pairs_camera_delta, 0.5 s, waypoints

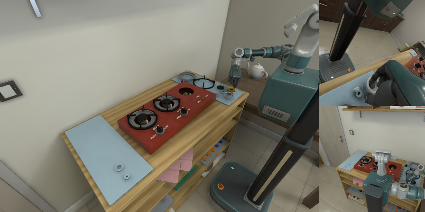R 540 -148 1152, 3 79 61, -23 60 -77, 10, tips 16 28 124, 16 63 124, 6 43 74, -10 41 66, -21 39 59. Base. Camera 1558, -4 -79 -61

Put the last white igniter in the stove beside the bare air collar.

position x=+6 y=+14 z=+3 rotation rx=-0.3 ry=-2.9 rz=-2.3 grip=-7 thumb thumb_x=-1 thumb_y=+4 thumb_z=-1 index index_x=-1 index_y=-1 index_z=+0 middle middle_x=+0 middle_y=+1 middle_z=-1 ring ring_x=+0 ring_y=-1 ring_z=-1 little little_x=+0 little_y=+0 little_z=+0 | base forward=+0 left=+0 turn_left=+0.0
